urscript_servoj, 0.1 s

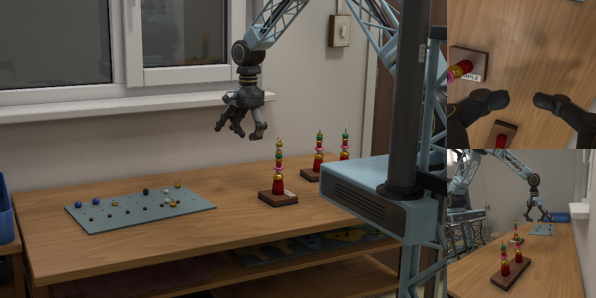R joints -5 38 7 95 -5 48 2, 759 125 175, 0 1 -100, 98 21 0, 31, tips 0 -28 158, 30 125 157, 0 26 160, -30 122 159. Torso joints 484. Base. Camera -875 940 629, 88 -39 -26, -41 -91 0
servoj([-0.0922, 0.6651, 0.1149, 1.6506, -0.0867, 0.8324, 0.0311])
rq_move(204)
set_thumb([0.000, -0.028, 0.158])
set_index([0.030, 0.125, 0.157])
set_middle([0.000, 0.026, 0.160])
set_ring([-0.030, 0.122, 0.159])
set_torso([0.484])
set_base([0.000, 0.000, 0.0000])

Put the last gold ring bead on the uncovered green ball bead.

servoj([-0.1835, 0.6956, 0.0892, 1.6171, -0.0674, 0.8325, 0.1834])
set_ring([-0.030, 0.126, 0.156])
set_base([0.000, 0.000, 0.0002])
